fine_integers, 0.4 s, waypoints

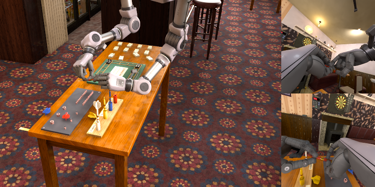R 431 -23 188, 15 46 -87, 98 4 19, 0, tips 14 37 108, 21 54 110, 5 45 62, -12 43 56, -28 40 51. L 408 18 207, 42 -88 -23, -71 -16 -69, 0, tips 15 -40 124, 21 -54 125, 5 -54 125, -11 -40 64, -27 -38 58. Base. Camera 1235 1061 940, -63 -58 -52, -69 73 2
43113,-2336,18831,-19281,-21027,-6746,0,1425,3738,10838,2143,5359,11010,500,4462,6245,-1180,4324,5622,-2768,3986,5105,40779,1830,20744,13342,-18913,18009,0,1521,-3984,12393,2100,-5365,12493,500,-5380,12527,-1137,-4038,6405,-2716,-3799,5774,0,0,0

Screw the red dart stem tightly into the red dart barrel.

43160,-2301,18853,-19277,-21029,-6752,0,1751,5121,10145,2045,3975,10080,500,4464,6236,-1169,4329,5618,-2756,3993,5130,40957,1827,20485,5563,-25602,21080,0,1576,-5039,12038,2001,-4780,12312,500,-4780,12227,-1137,-4038,6104,-2718,-3798,5427,29,-15,-3
